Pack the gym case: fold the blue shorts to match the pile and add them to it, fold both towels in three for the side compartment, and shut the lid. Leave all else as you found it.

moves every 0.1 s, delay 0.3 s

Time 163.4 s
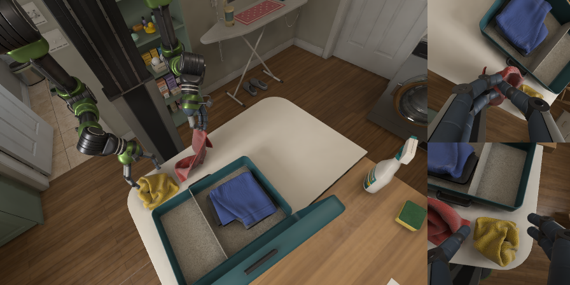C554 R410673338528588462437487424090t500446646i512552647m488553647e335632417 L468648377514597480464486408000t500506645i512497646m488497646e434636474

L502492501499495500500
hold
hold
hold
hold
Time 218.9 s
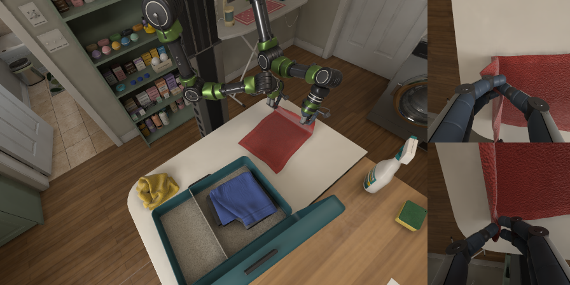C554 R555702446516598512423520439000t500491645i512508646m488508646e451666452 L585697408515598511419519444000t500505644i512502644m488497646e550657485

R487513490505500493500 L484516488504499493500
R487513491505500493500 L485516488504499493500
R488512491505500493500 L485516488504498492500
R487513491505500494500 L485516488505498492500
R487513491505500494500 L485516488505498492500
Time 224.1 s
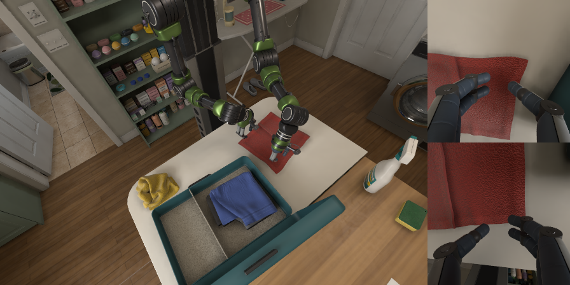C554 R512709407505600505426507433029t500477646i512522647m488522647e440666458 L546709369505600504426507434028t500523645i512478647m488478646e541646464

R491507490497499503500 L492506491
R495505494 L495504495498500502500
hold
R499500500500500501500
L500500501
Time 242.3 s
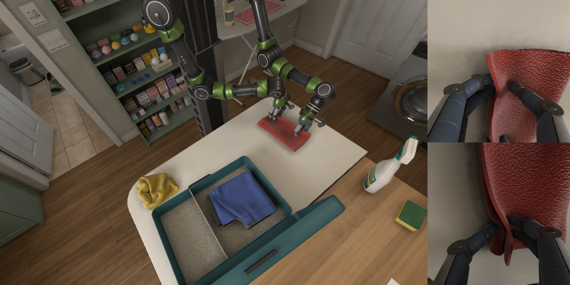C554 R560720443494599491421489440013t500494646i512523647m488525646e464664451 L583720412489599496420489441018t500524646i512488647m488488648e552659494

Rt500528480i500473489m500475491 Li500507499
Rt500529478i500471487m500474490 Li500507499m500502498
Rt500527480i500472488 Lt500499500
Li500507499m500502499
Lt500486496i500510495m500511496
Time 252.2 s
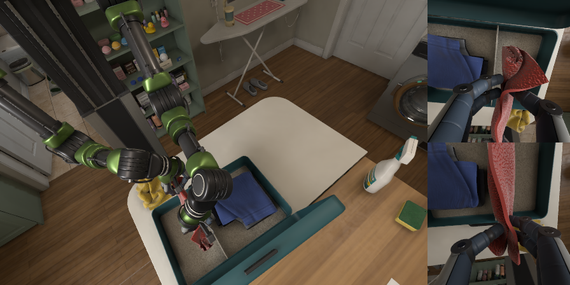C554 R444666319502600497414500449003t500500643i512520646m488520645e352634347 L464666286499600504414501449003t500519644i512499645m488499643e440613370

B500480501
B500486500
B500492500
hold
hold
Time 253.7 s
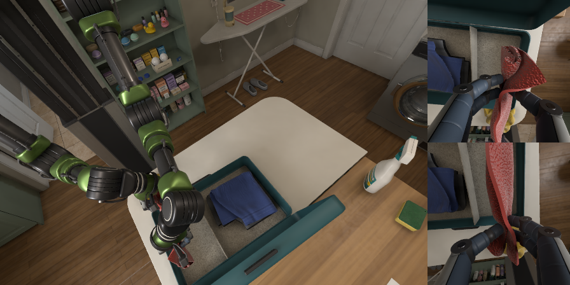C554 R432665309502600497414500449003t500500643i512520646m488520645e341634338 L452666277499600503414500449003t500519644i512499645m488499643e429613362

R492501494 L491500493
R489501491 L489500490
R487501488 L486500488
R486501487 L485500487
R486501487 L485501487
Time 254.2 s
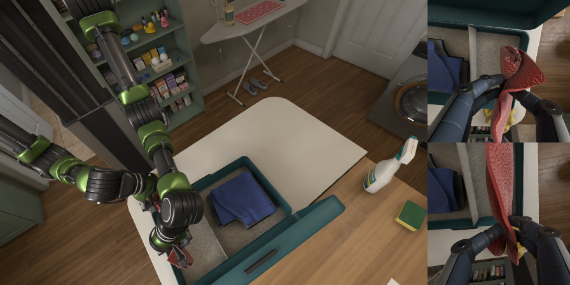C554 R430666307502600497414500449003t500500643i512520646m488520645e340635338 L450666275498600503414500448003t500519644i512499645m488499643e428613360

R487502488 L487501489
R490501491 L489500491
R493501493 L493499494
R496500497 L496500497
hold
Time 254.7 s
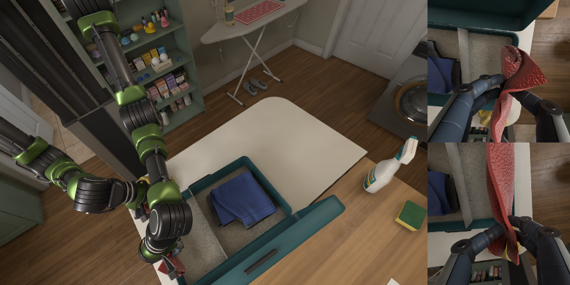C554 R424667301502600498414500449003t500500643i512520646m488520645e337635337 L444667269499600503414500448003t500519644i512499645m488499643e426610357

R499499501
L499499501
hold
hold
R499500501
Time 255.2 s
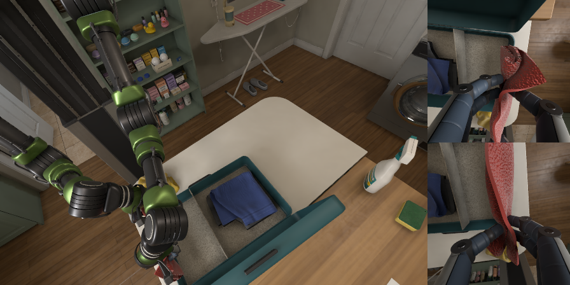C554 R423667300502600497414500449003t500500643i512520646m488520645e337635337 L443667268499600503414500448003t500519644i512499645m488499643e426609356

R499504501e501505499 L499504501e501503498
R499512501e501512499 L499511501e501510498
R499520501e501520499 L499520502e501518498
R500527501e500524500 L500527501e502522498
R500530501e500526500 L500530501e502523498
R499530501e500526500 L500529501e502523498
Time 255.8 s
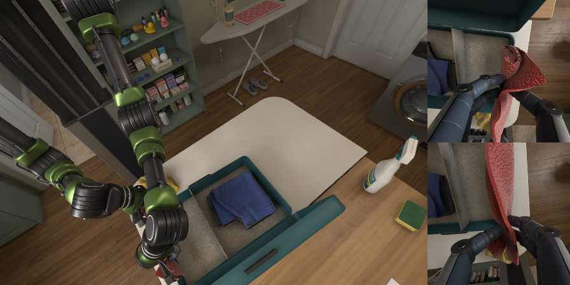C554 R423672300502600497414500449003t500500643i512520646m488520645e337639337 L443672268499600503414500448003t500519644i512499645m488499643e426613356

R499527501e500525500 L499526501e501523498
R499524502e501525499 L499524501e501523499
R499524502e501525499 L499524501e501523498
R499524501e501525499 L499524501e501523498
R499524501e501525499 L499524501e501523498
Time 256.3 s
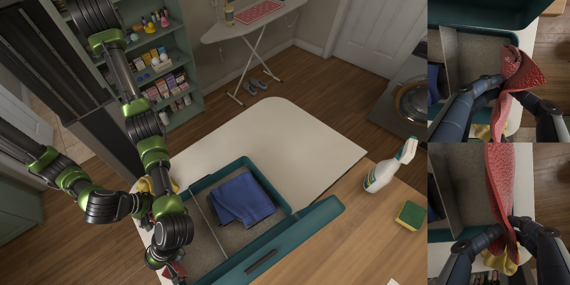C554 R423685300502600497414500449003t500500643i512520646m488520645e336650337 L443685268499600503414500448003t500519644i512499645m488499643e426624356

R500524501e501525499 L499523501e501523498
R500521501e502525499 L499520501e501523499
R500514501e503521498 L500514501e501520499
R499506501
hold
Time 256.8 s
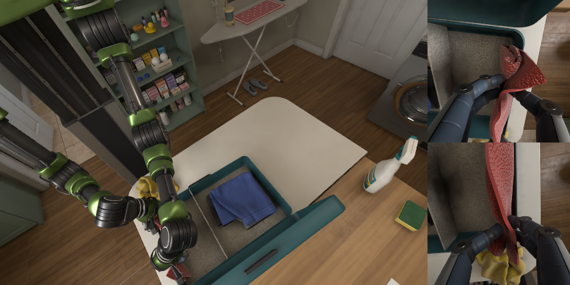C554 R423694300502600497414500449003t500500643i512520646m488520645e336662337 L443694268499600503414500448003t500519644i512499645m488499643e426635356

L499499501
hold
hold
hold
hold
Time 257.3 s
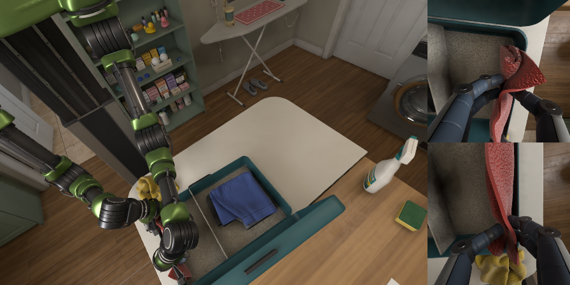C554 R423696300502600497414500449003t500500643i512520646m488520645e337665337 L443696268499600503414500448003t500519644i512499645m488499643e426639356

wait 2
R501501503 L501500503
R503502504 L503502504
R506504506 L507504506
R509506507499499499500 L509506507
R511509508 L512508508
R512510509 L513510509
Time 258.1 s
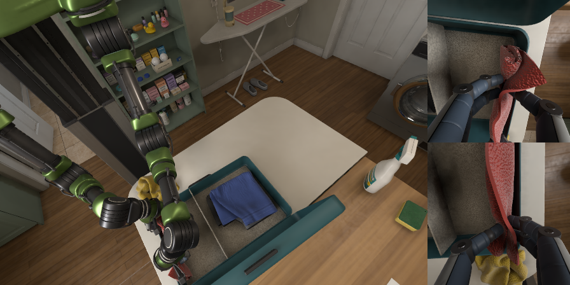C554 R424697301502600497414500449003t500500643i512520646m488520645e337665337 L444697269499600503414500448003t500519644i512499645m488499643e426639356

R513511510501500499500 L513511510
R513512510 L512512510500500499500
R513513510501500498500 L512512509501500499500
R512512509 L512512509501500498500
R511513509501500498500 L512512509
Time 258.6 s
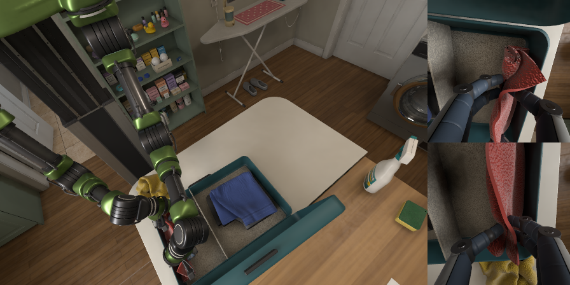C554 R430702305503600498415501448003t500500643i512520646m488520645e339664338 L450702273499600503414500448003t500519644i512499645m488499643e428640358

R512513509501501498500 L512513509501500498500
R512513509502501497500 L512513509501500498500
R512513509502500497500 L512512509502500497500
R511513508502500497500 L511513509502500497500
R511513508502500497500 L511513508502500497500
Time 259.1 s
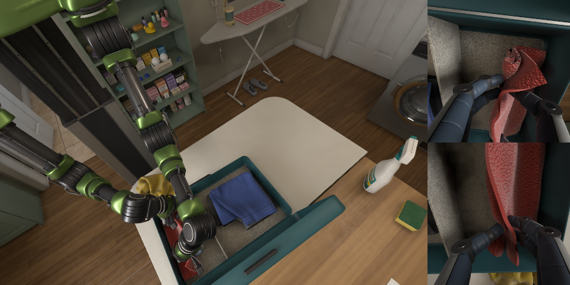C554 R436708308505600499414504448003t500500643i512520646m488520645e341664338 L455708276501600505414503448003t500518644i512499645m488499643e431639359

R510512508502500497500 L510512508501500497500
R509510507501500497500 L509510507501500497500
R506508506 L507507506
R504506505501500498500 L505505505501500498500
R502503503
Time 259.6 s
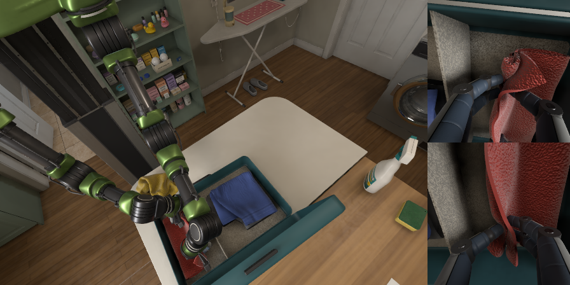C554 R441713311509600502415509448003t500500643i512520646m488520645e343663338 L461714279505600507415508448003t500518644i512498645m488499643e432639359

hold
hold
L499499501
hold
hold
hold
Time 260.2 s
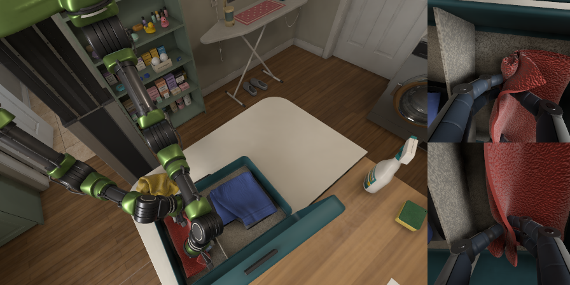C554 R443715312511599503415511448003t500500643i512520646m488520645e343663338 L462715280507599508415510448003t500518643i512498645m488498643e433638359

hold
R500499502 L500499502
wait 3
Rt500526481i500473489 Lt500472485i500523486m500518490
Rt500515489i500481493m500485495 Lt500480491i500512492m500508495
Rt500491499i500496498m500498499 Lt500497498i500491499m500489501
Rt500474502i500507500m500507501 Lt500509502i500476501m500475503
Rt500472503i500510501m500510502 Lt500512502i500474501m500474503
Rt500474502i500512502m500511502 Lt500513503i500477501m500479502
Rt500489501i500506501m500505501 Lt500506501i500489501m500490501
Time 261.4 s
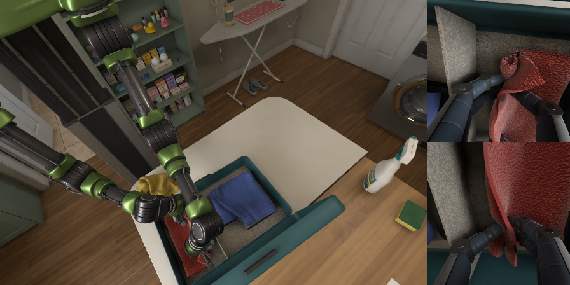C554 R443715313511599503415511448007t500494643i512519645m488519645e343663338 L463715280507599508415510448007t500517643i512494645m488494644e433638359

Ri500501500m500501500 Li500492500m500494500
Li500494501
Rt500499500 Lm500497500
hold
hold
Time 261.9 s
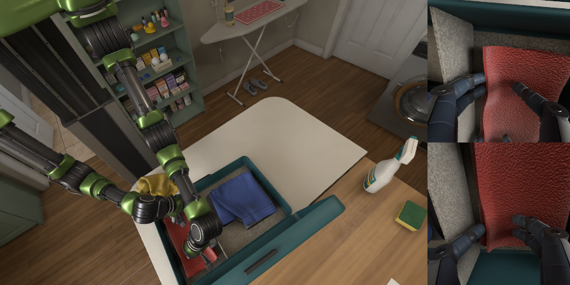C554 R442715312511599503415511448042t500470646i512529647m488529647e343663338 L462715280507599508415511449040t500529646i512473646m488472647e432638359

hold
Li500495500
L502498503
R501497502500500500500 L502496503500500500500
R502493502500500499500 L503492503501500499500
R503488503501501498500 L504488504502500497500
R505484503502501497500 L506484505502500496500i500494501
R508482506502501497500t500499500 L509481507502500496500
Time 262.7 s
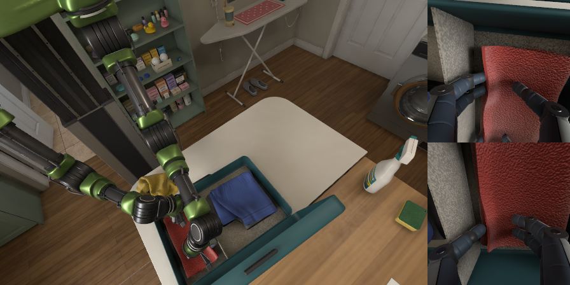C554 R443714312512599503415512448041t500471645i512528647m488528647e343663338 L462714280508599509415511449040t500529645i512473646m488472646e432638359

R510480507 L512479509m500496501
R511479508 L513478510
R509478507t500499500 L511479510i500493501
R505478507499500502500t500497501 L507479508499500503500
R501478507497500505500 L503479507497500505500m500498500
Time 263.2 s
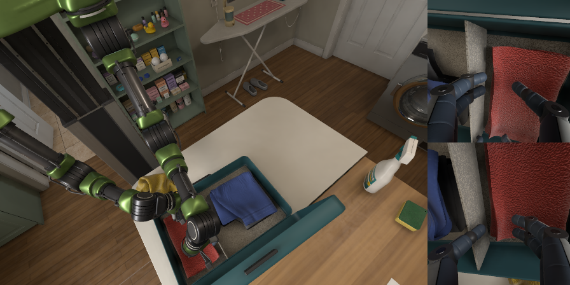C554 R446707314516599505415516450039t500472645i512528647m488528647e344663338 L465706282513599511415517449040t500529645i512473647m488472647e432640360

R496478508496500507500t500499501 L497478506496500507500i500501500m500501500
R493477509495500507500t500501500 L495478507496500507500i500504499m500502499
R491479510496500507500 L493479507496500507500i500505499
R491482511496500506500 L493481507496500506500m500502500
R492486509497500505500 L494485506497500505500m500501500
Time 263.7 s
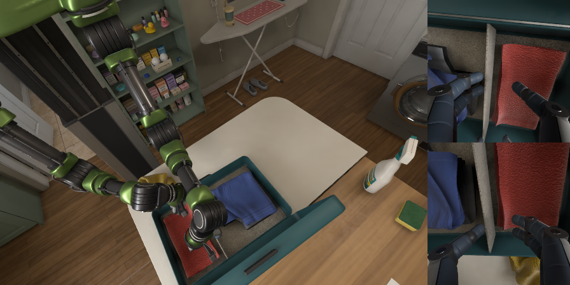C554 R447697317509600501414508449041t500470646i512528647m488528647e347661339 L467697284506600507415508449043t500529645i512469647m488470647e433642364

R494490507 L496489505498500504500
R496493504499500502500
L498497501
hold
hold
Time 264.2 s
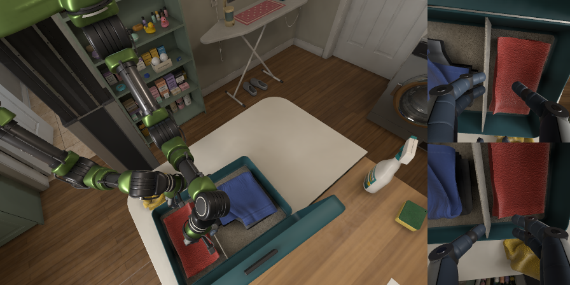C554 R444691321502600497414501449041t500471646i512528647m488528647e349661340 L465691286498600503414500449041t500529645i512472647m488472647e434644366

hold
L499498501
R499496500e502495499 L499495501e501494498
R499489500e502489499 L499488501e501488498
R499480500e502481499 L499480500e501480498
R499472501e503476499 L499473500e501475498
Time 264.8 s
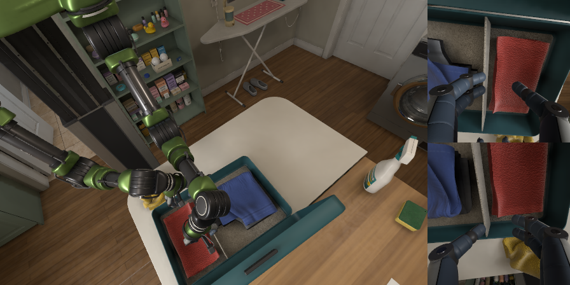C554 R444691321502600497414500449041t500471646i512528647m488528647e349661340 L464690286498600503414500449041t500529645i512472647m488472647e434644366

R499469501e503473499 L499469501e501472498
R499470501e503473499 L498470501e501472498
R499473501e502473499 L499472501e501472498
R499473500e502473499 L499473500e501472498
R499474500e502473499 L499474500e501472498
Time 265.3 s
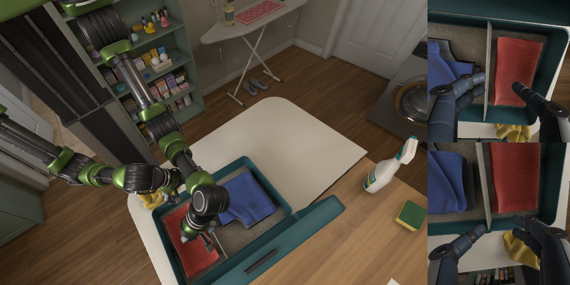C554 R444680321502600497414500449041t500471646i512528647m488528647e349651340 L464680286498600503414500449041t500529645i512472647m488472647e434634366

R499474500e501473499 L499474501e501472498
R499474501e501473499 L498474501e501472499
R498473501e501473499 L498473501e501472498
R498475501e501474499 L498475501e501472498
R499481501e500475500 L499480501e501474499
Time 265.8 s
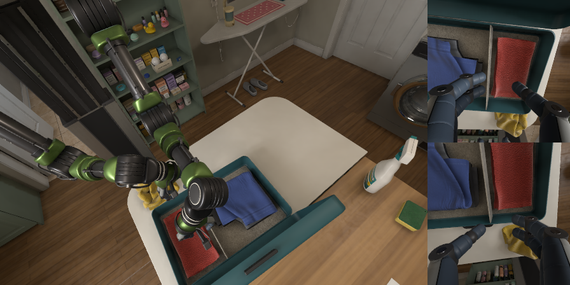C554 R444668321502600497414500449041t500471646i512528647m488528647e350640340 L464668286498600503414500449041t500529645i512472647m488472647e434623366

R499489500
hold
hold
L499498500
hold
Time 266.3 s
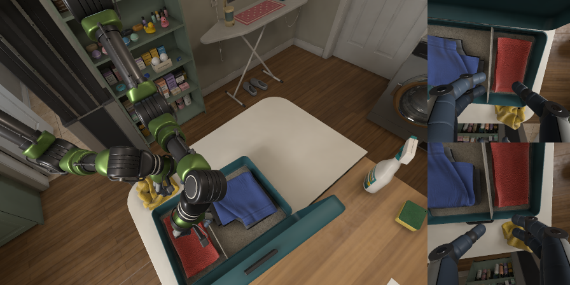C554 R444661321502600497414500449041t500471646i512528647m488528647e349631340 L464661286498600503414500449041t500529645i512472647m488472647e434614367

hold
R492500501t500497500i500503500m500503500 L496499504500499500500t500503500i500497500m500497500
R485501500500501499500t500488500i500512500m500511500 L493501508499498499500t500512500i500488500m500488500
R474503499500502498500t500480500i500520500m500519500 L489504513498497499500t500514500i500486500m500486500
R466504498500504498500t500483500i500517500m500517500 L486506517498497499500i500488500m500488500
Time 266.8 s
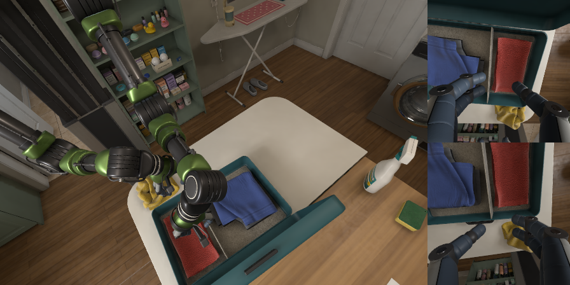C554 R443661321502600497414500449043t500470646i512529647m488529647e349631340 L464661287498600503415500448043t500531646i512471647m488471647e434615367

R457506497500505497500 L483507521497496499500
R453507497500505497500 L480508524497495499500
R451508496500505497500 L478509526496494499500
R452508496500506497500 L478510527496494499500
R454508495501506497500 L478510527496495499500
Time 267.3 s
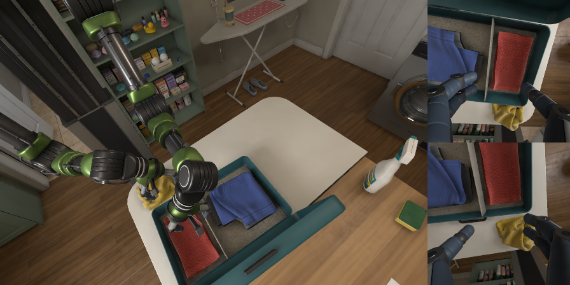C554 R429664320506600497411503454079t500451646i512547647m488547647e334637344 L459664294499600499417499444069t500543646i512458647m488458647e427624376

R457508495501506497500 L478511528497495499500
R459508495500506497500 L477511528497495498500
R461508494500506497500 L477511529497494498500
R463508494500506497500 L476511529496494499500
R465508493501506497500 L476511529496495499500
